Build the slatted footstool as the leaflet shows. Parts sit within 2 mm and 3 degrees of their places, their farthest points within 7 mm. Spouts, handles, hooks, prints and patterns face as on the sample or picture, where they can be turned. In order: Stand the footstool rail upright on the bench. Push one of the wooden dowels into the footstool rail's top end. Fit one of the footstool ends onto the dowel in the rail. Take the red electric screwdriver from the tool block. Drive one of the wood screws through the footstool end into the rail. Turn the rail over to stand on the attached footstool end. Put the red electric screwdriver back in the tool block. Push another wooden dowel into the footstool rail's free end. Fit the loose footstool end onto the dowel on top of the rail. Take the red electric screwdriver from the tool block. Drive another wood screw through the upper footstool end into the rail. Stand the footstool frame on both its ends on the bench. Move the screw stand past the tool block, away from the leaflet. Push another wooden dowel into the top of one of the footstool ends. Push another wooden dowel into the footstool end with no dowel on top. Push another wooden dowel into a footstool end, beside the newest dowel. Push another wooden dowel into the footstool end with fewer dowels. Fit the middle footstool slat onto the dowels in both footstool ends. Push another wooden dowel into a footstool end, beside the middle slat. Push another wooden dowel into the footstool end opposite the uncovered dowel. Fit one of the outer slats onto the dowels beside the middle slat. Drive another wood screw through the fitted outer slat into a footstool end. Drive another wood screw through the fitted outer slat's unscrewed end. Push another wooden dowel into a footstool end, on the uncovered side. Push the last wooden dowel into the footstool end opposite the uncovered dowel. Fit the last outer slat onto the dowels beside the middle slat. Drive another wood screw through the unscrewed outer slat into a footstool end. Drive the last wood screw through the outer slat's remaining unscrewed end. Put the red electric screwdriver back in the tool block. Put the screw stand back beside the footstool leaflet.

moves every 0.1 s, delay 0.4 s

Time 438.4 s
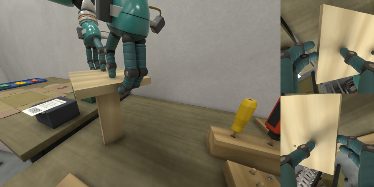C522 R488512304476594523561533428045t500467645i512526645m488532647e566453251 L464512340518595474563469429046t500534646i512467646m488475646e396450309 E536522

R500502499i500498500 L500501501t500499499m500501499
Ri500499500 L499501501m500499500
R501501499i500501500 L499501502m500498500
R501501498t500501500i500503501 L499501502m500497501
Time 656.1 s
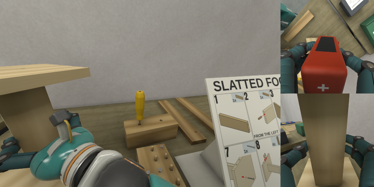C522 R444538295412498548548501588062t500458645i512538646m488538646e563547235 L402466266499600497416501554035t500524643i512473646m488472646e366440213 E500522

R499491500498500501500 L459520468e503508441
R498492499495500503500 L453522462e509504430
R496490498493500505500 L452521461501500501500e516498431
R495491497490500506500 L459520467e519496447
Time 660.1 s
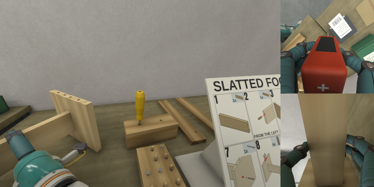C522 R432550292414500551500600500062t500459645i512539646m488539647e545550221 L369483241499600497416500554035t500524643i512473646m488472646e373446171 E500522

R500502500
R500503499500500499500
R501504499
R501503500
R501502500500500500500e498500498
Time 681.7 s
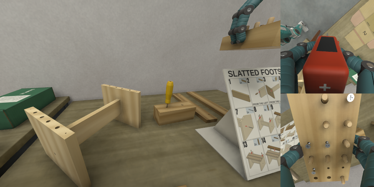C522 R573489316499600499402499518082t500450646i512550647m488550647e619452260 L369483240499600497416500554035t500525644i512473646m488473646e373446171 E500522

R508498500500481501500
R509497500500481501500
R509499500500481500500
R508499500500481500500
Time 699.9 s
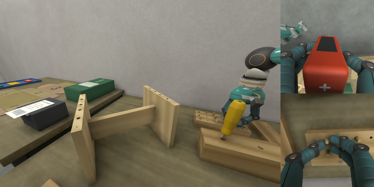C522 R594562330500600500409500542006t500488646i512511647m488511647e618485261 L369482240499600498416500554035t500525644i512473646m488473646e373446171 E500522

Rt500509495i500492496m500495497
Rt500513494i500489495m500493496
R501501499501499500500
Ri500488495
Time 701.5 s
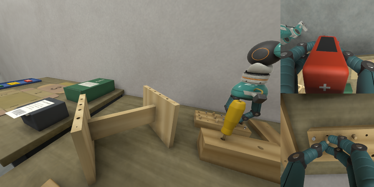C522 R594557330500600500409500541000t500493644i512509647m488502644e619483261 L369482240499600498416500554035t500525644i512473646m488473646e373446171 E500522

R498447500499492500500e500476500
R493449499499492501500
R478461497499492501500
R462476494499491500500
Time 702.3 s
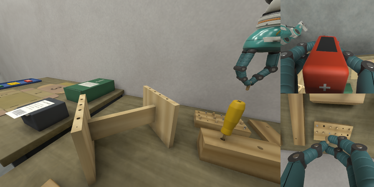C522 R587519329499600499403499523000t500493644i512509647m488502644e621466261 L369482240499600498416500554035t500525644i512473646m488473646e373446171 E500522

R447500492500492501500
R446500491500492501500
R447500491500493501500t500509496i500487494
R447500492500493501500
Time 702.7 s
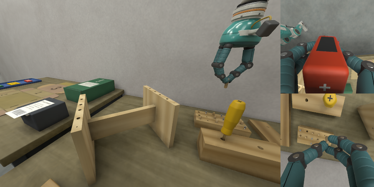C522 R565517325498600499401499512000t500493644i512509647m488502644e614466267 L369482240499600497416500554035t500525644i512473646m488473646e373446171 E500522

R447501492499492501500
R447500492499492501500e464499517
R447500492500492501500e462497516
R447499492500493501500
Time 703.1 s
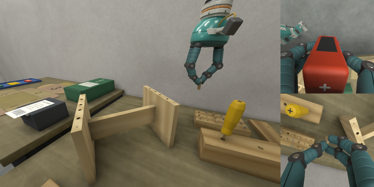C522 R541516321498600499400498500000t500493645i512509647m488502644e603467276 L369482240499600498416500554035t500525644i512473646m488473646e373446171 E500522

R447501491500493501500
R447500492500492501500
R446500492500492501500
R447500491500492501500
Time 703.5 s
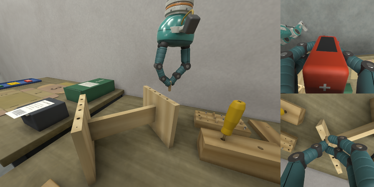C522 R521516318497600498401497490000t500493645i512509646m488502644e588468283 L369482240499600498416500554035t500525644i512473646m488473646e373446171 E500522

R447500491500492501500
R447500492501493501500
R447500492501493501500e450493495
R448499492500493501500
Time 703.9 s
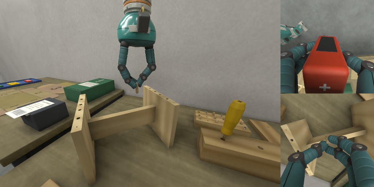C522 R494516314497600496403496477000t500493645i512509646m488502644e568468288 L369482240499600497416500554035t500525644i512473646m488473646e373446171 E500522

R457499493500494501500
R468500495500495501500
R483500498
hold
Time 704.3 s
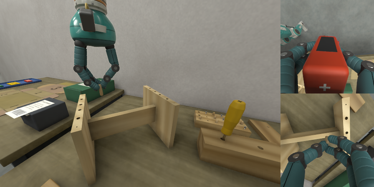C522 R474517310496600496406495467000t500493645i512509646m488502644e547467287 L369482240499600497416500554035t500525644i512473646m488473646e373446171 E500522

hold
hold
R501504498
R502509496499500501500
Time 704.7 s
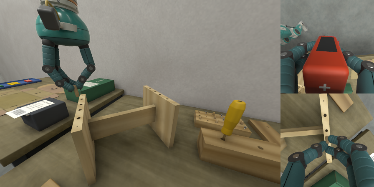C522 R460517308496600495408495461000t500493645i512509646m488502644e532465283 L369482240499600497416500554035t500525644i512473646m488473646e373446171 E500522

R503514495497500501500
R503517495497500501500
R501515498
R500511501
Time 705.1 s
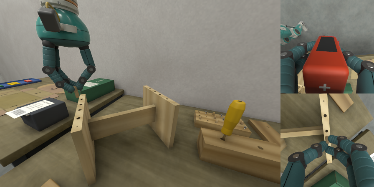C522 R460518307495600495408494461000t500493645i512509646m488502644e532466283 L369482240499600498416500554035t500525644i512473646m488473646e373446171 E500522

R499507502
R499504502
hold
hold
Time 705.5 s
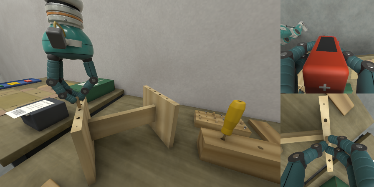C522 R461524306494600492408492461000t500493645i512509646m488502644e534470284 L369482240499600498416500554035t500525644i512473646m488473646e373446171 E500522

hold
R500501499
R500504499499500500500
R500505499
R500505499i500486493
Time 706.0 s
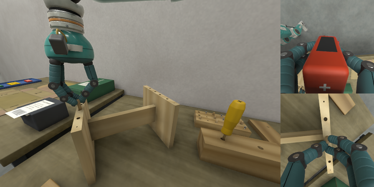C522 R460525307494600492408492461000t500493645i512509646m488502644e534472284 L369482240499600498416500554035t500525644i512473646m488473646e373446171 E500522

R500505499
hold
hold
hold
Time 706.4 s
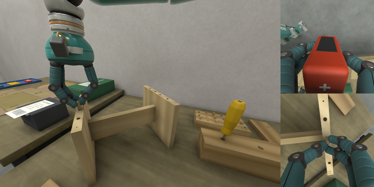C522 R460527307494599492408491461000t500493645i512509646m488502644e534472284 L369482240499600498416500554035t500525644i512473646m488473646e373446171 E500522

R500500500
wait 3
Rt500505498i500492497m500498499
Rt500501500i500498500m500499500
Rt500499500i500501500m500501500
Rt500498500i500502500m500503500
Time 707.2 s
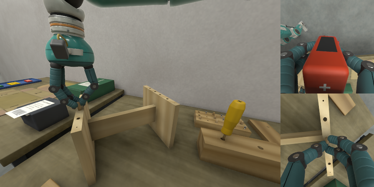C522 R460527307494599492408491461000t500493645i512509646m488502644e533473284 L369482240499600497416500554035t500525644i512473646m488473646e373446171 E500522

Rt500496500i500503500m500504500
Rt500493500i500506500m500509501
Rt500490500i500509500m500512502
Rt500493500i500505500m500511502
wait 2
Rm500502500
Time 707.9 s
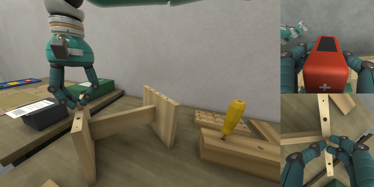C522 R460527306494599492408491461004t500489645i512513647m488506645e533473284 L369482240499600498416500554035t500525644i512473646m488473646e373446171 E500522

hold
hold
hold
R500499500t500499500
R500496500
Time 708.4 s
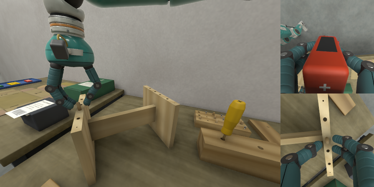C522 R460527306494599492408491461019t500482645i512518647m488517646e533473284 L369482240499600498416500554035t500525644i512473646m488473646e373446171 E500522

R500492499
R500488499 Lt500456473i500538484
R499487499501499498500
R496492496503499496500
R492498492505500495500
R491501491507500494500
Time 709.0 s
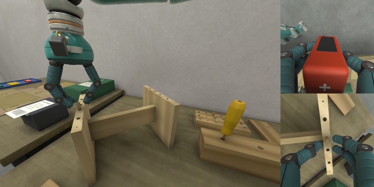C522 R460526306494599492408491461020t500481645i512518647m488517646e533472284 L369482240499600498416500554035t500525644i512473646m488473646e373446171 E500522

R492501493506500495500
R496500496
hold
R501501500500500500500
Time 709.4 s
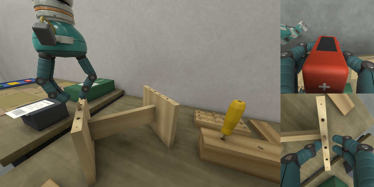C522 R458522305499600496408497460020t500481645i512518647m488517646e530469282 L369482240499600498416500554035t500525644i512473646m488473646e373446171 E500522

hold
hold
hold
R499500499
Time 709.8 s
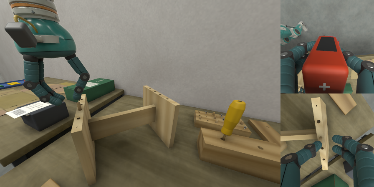C522 R457523303504600501408504460020t500481645i512518647m488517646e527468281 L369482240499600498416500554035t500525644i512473646m488473646e373446171 E500522

hold
hold
hold
R500502500
R501507501
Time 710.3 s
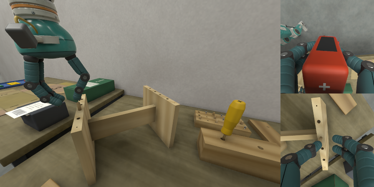C522 R456523303504600501408504460020t500481645i512518647m488517646e527468281 L369482240499600498416500554035t500525644i512473646m488473646e373446171 E500522

R501512501
R501513501
R500515501
R500515500t500499501
R501514500t500499502
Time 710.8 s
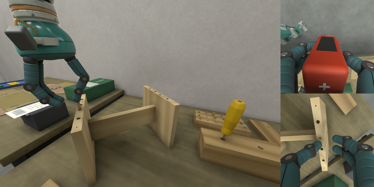C522 R456524303504600501408504460020t500481645i512518647m488517646e526469281 L369482240499600498416500554035t500525644i512473646m488473646e373446171 E500522

R501515501t500498502
R501517501t500497503
Rt500495504
hold
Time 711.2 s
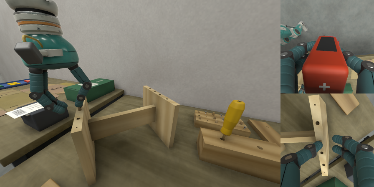C522 R457528303504600502408504460018t500482644i512518647m488517646e526471281 L369482240499600498416500554035t500525644i512473646m488473646e373446171 E500522

Rt500492506
Rt500491506
Rt500490506
Rt500489506
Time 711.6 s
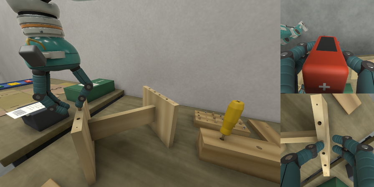C522 R457529304505600502408505460015t500485642i512518647m488517646e526471281 L369483240499600497416500554035t500525644i512473646m488473646e373446172 E500522

R498515500t500493504i500499500
R497513499
R497510499t500493504
R497506499t500493504
R497503499t500493504
R498500500t500494504
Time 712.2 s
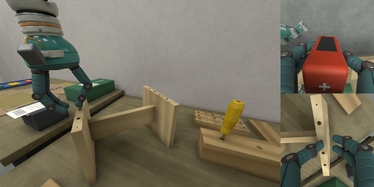C522 R457528304505600502408506460016t500484644i512518647m488517646e526471281 L369483241499600497416500554035t500525644i512473646m488473646e373446172 E500522

R500498501t500496503
R503497502
R504493502t500499500
R503485500t500503498
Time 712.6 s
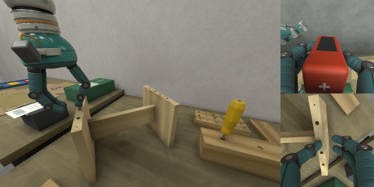C522 R456527303505600502408505460020t500480646i512517647m488517646e526471281 L369482240499600498416500554035t500525644i512473646m488473646e373446171 E500522

R509481501500502501500t500504497
R524484505500505501500t500504497
R540491509499507500500
R549497512499508500500e548500513
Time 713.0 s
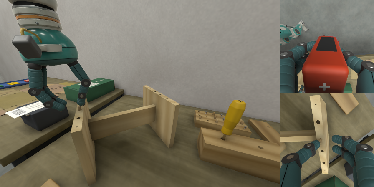C522 R457525303504600501408504460023t500477649i512517647m488517646e527470281 L369482240499600498416500554035t500525644i512473646m488473646e373446171 E500522

R553501512500508501500
R554502512500508501500
R553502512499509500500
R553502512499509500500
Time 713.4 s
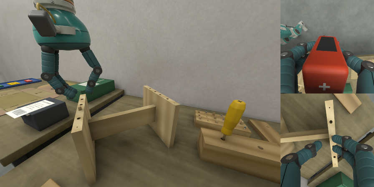C522 R467518305503600501406503466019t500481645i512517647m488517646e537467285 L369482240499600498416500554035t500525644i512473646m488473646e373446171 E500522

R554502512499509500500
R554502512499509500500
R553502512499509500500e544499491
R553502512500509500500
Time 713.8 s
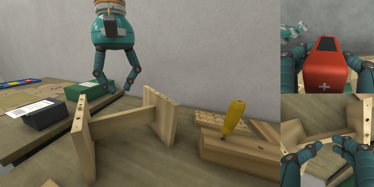C522 R489518311502600501402502478018t500482645i512517647m488517646e560469288 L369482240499600498416500554035t500525644i512473646m488473646e373446171 E500522

R553502512500508500500
R553502512499508500500
R553502512499509500500
R553502512500509500500
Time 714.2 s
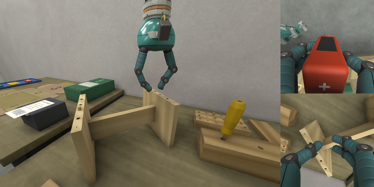C522 R513519316501600500400501492018t500482645i512517647m488517646e580470286 L369482240499600498416500554035t500525644i512473646m488473646e373446171 E500522

R552505512500509500500
R550513511500509500500
R547522510500509501500
R542532509500509501500e519509486
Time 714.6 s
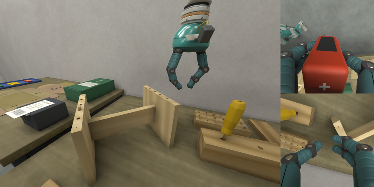C522 R536520321501600500400501505018t500482645i512517647m488517646e597470279 L369482240499600498416500554035t500525644i512473646m488473646e373446171 E500522

R538537508499509500500
R537540508499509500500
R536540508500509500500
R536540508500509500500
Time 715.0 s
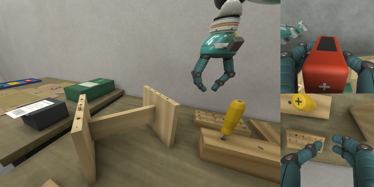C522 R558525327500600500402500518018t500482645i512517647m488517646e609472272 L369482240499600498416500554035t500525644i512473646m488473646e373446171 E500522

R534537507500508500500
R527530506500506500500
R518521504501504500500 L500499500
R508510502501502500500
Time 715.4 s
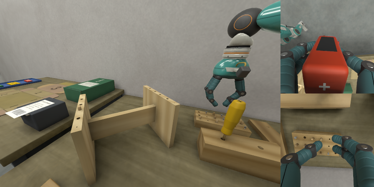C522 R572539330499600498405499530018t500482645i512517647m488517646e614478267 L369482240499600498416500554035t500525644i512473646m488473646e373446171 E500522

R503503500
R500500500
hold
R500502500500500499500
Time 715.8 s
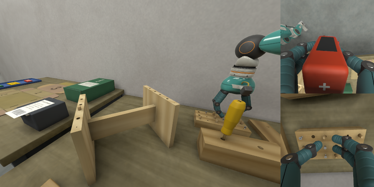C522 R585555333498600499409499541018t500482645i512517647m488517646e615484265 L369482240499600498416500554035t500525644i512473646m488473646e373446171 E500522

R501506500
R502510500501501498500
R502512499
R500512499
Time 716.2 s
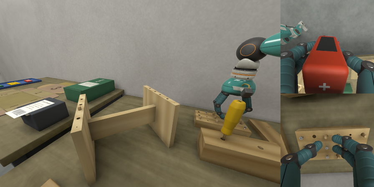C522 R586555333498600499409499541018t500482645i512517647m488517646e615484265 L369482240499600498416500554035t500525644i512473646m488473646e373446171 E500522

R500509500
R500506501
R500503500
hold
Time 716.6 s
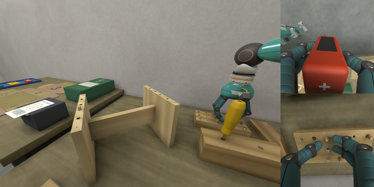C522 R587560333500600500409501542018t500482645i512517647m488517646e615486265 L369482240499600498416500554035t500525644i512473646m488473646e373446171 E500522

hold
Rt500502500i500498500m500498500
R501500500t500504500i500495500m500495500
R501500500500499501500
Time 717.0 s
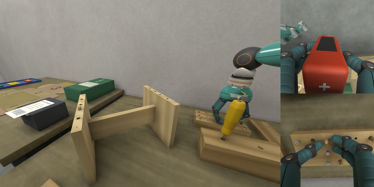C522 R587562333500600500409500542018t500482645i512517647m488517646e614487265 L369482240499600498416500554035t500525644i512473646m488473646e373446171 E500522

Rt500504500i500495500m500495500
R500500500500500500500t500504500i500495500m500495500
Rt500504500i500495500m500495500
Rt500504500i500495500m500495500
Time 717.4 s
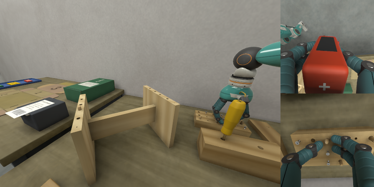C522 R587562333500600500409500542013t500484645i512514647m488515646e614487265 L369482240499600498416500554035t500525644i512473646m488473646e373446171 E500522

Rt500504500i500495500m500495500
Rt500499500i500499500m500495500
Rt500504498i500496498m500498499
R501501500t500508496i500492496m500496497
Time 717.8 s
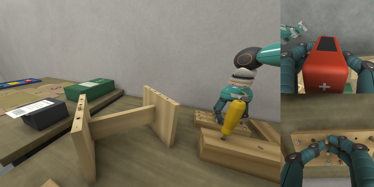C522 R587562333500600500409500542004t500488645i512509647m488510647e614487265 L369482240499600498416500554035t500525644i512473646m488473646e373446171 E500522

Rt500513494i500490495m500494496
Rt500511495
Ri500489495m500496498
Rt500509496i500488495
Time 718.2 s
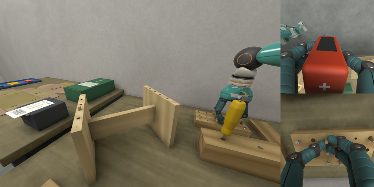C522 R587562333500600500409500541000t500489645i512508647m488505646e614487265 L369482240499600498416500554035t500525644i512473646m488473646e373446171 E500522

hold
hold
hold
hold
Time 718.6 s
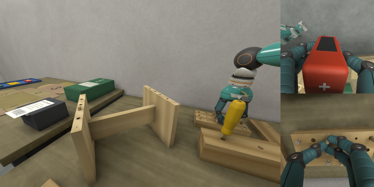C522 R587562333500600500409500541000t500492644i512508647m488502644e614487265 L369482240499600498416500554035t500525644i512473646m488473646e373446171 E500522

R501500501
hold
hold
R500496500
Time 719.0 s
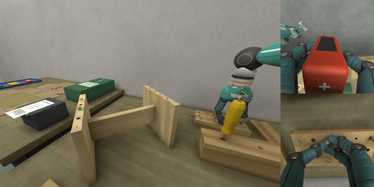C522 R587562333500600500409500542000t500492644i512508647m488502644e614487265 L369482240499600498416500554035t500525644i512473646m488473646e373446171 E500522

R500491500
R500483500
R498477500
R489470498500498500500e501483502 Li500538483m500540481
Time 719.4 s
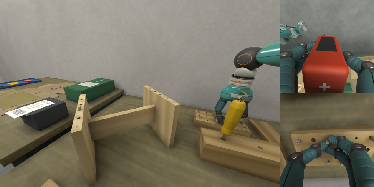C522 R587562333500600500409500541000t500492644i512508647m488502644e614487265 L369482240499600498416500554035t500525644i512473646m488473646e373446171 E500522

R477467497499495500500e498482505
R467465496499493500500
R460469494499491501500
R457467495500491501500
